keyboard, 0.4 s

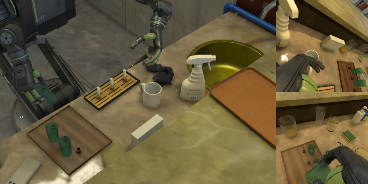R -305 943 921, 38 89 23, -3 26 -96, 36, tips 16 23 124, 24 73 125, 7 74 125, -10 43 56, -22 42 51. L 31 963 1157, -79 35 -50, -61 -47 64, 64, tips 15 -7 124, 24 -86 125, 6 -86 125, -10 -40 66, -21 -39 60. Base. Camera 1153, 2 71 70, 100 -2 0

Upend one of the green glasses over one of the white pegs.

R> d21 r9 w3 i9 e4 l13 x15 L> a42 r15 s50 k1 e2 j5
